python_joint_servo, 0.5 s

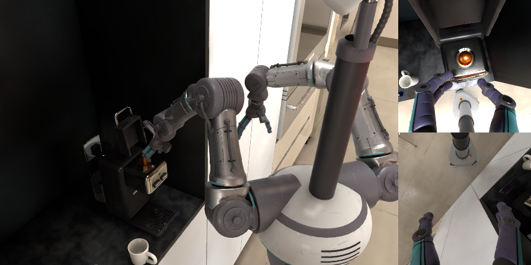R joints 144 -3 46 81 -25 -72 -41, 326 3 366, 0 0 -100, 0 100 0, 83, tips 0 -50 96, 8 49 97, -8 49 97. L joints 153 -5 -21 113 22 -17 86, 373 292 310, 40 23 -89, 49 -87 0, 33, tips 0 23 96, 8 -22 97, -8 -21 97. Torso joints 518. Camera -508 387 990, 80 -21 -57, -26 -97 0
right.servo_j([2.514, -0.048, 0.804, 1.412, -0.429, -1.264, -0.718])
right.gripper.move(0.083)
right.move_thumb(0.000, -0.050, 0.096)
right.move_index(0.008, 0.049, 0.097)
right.move_middle(-0.008, 0.049, 0.097)
left.servo_j([2.671, -0.093, -0.363, 1.971, 0.386, -0.301, 1.503])
left.gripper.move(0.033)
left.move_thumb(0.000, 0.023, 0.096)
left.move_index(0.008, -0.022, 0.097)
left.move_middle(-0.008, -0.021, 0.097)
torso.move(0.518)

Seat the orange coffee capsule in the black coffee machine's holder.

left.servo_j([2.786, -0.154, -0.366, 2.040, 0.377, -0.495, 1.518])
left.gripper.move(0.066)
left.move_thumb(0.000, 0.039, 0.096)
left.move_index(0.008, -0.039, 0.097)
left.move_middle(-0.008, -0.038, 0.097)
